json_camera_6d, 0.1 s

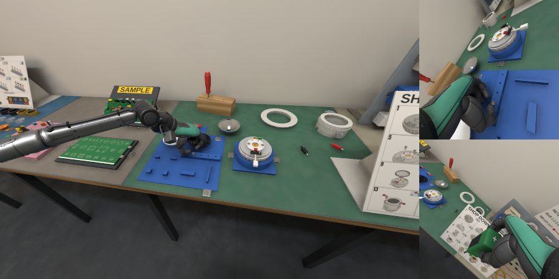R 521 -91 74, 2 75 66, 0 -66 75, 37, tips 15 18 124, 23 70 125, 6 70 126, -10 43 56, -22 42 51. L -61 43 552, 5 75 66, -83 40 -39, 8, tips 18 -31 107, 18 -63 108, 6 -44 74, -10 -40 66, -21 -39 59. Base. Head 11 27. Camera 1199, -5 -75 -66
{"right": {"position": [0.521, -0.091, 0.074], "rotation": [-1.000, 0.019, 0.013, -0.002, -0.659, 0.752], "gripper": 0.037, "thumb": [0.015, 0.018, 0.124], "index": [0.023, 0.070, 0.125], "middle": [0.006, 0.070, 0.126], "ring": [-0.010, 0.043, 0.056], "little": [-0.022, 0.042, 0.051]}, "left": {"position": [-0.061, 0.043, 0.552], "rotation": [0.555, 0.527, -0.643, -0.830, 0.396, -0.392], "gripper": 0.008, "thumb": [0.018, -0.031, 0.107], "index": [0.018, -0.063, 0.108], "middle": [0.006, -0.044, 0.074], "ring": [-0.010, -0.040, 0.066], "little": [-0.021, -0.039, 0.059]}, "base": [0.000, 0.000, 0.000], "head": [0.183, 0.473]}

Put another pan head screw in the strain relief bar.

{"right": {"position": [0.521, -0.091, 0.073], "rotation": [-1.000, 0.019, 0.013, -0.002, -0.659, 0.752], "gripper": 0.022, "thumb": [0.015, 0.035, 0.121], "index": [0.023, 0.063, 0.124], "middle": [0.005, 0.062, 0.123], "ring": [-0.010, 0.044, 0.056], "little": [-0.021, 0.041, 0.051]}, "left": {"position": [-0.062, 0.050, 0.557], "rotation": [0.558, 0.525, -0.643, -0.828, 0.398, -0.395], "gripper": 0.008, "thumb": [0.018, -0.031, 0.107], "index": [0.018, -0.063, 0.108], "middle": [0.006, -0.044, 0.073], "ring": [-0.010, -0.040, 0.066], "little": [-0.022, -0.040, 0.059]}, "base": [0.000, 0.000, 0.000], "head": [0.182, 0.474]}
